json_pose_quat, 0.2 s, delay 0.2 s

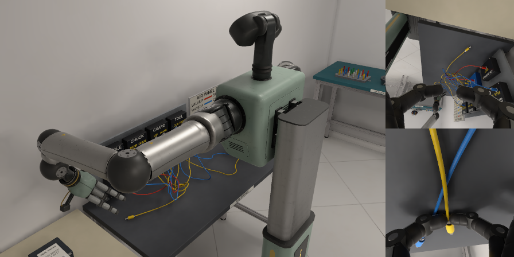R 405 -547 3, 6 -39 -92, 100 2 6, 2, tips 0 -12 129, 23 101 131, 0 7 131, -23 102 130. L 345 499 330, 8 -55 -83, 99 15 0, 17, tips 0 18 128, 23 -100 131, 0 -16 131, -23 -100 131. Base. Camera -517 976 1077, 59 -65 -47, -75 -66 -2
{"right": {"position": [0.405, -0.547, 0.003], "rotation": [0.162, 0.691, 0.695, -0.116], "gripper": 0.002, "thumb": [0.000, -0.012, 0.129], "index": [0.023, 0.101, 0.131], "middle": [0.000, 0.007, 0.131], "ring": [-0.023, 0.102, 0.130]}, "left": {"position": [0.345, 0.499, 0.330], "rotation": [0.222, 0.622, 0.726, -0.191], "gripper": 0.017, "thumb": [0.000, 0.018, 0.128], "index": [0.023, -0.100, 0.131], "middle": [0.000, -0.016, 0.131], "ring": [-0.023, -0.100, 0.131]}, "base": [0.000, 0.000, 0.000]}

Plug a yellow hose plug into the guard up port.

{"right": {"position": [0.405, -0.548, 0.011], "rotation": [0.163, 0.689, 0.697, -0.115], "gripper": 0.000, "thumb": [0.000, -0.007, 0.126], "index": [0.023, 0.095, 0.135], "middle": [0.000, -0.002, 0.126], "ring": [-0.023, 0.094, 0.136]}, "left": {"thumb": [0.000, 0.018, 0.129], "index": [0.023, -0.104, 0.128], "middle": [0.000, -0.017, 0.130], "ring": [-0.023, -0.104, 0.128]}}
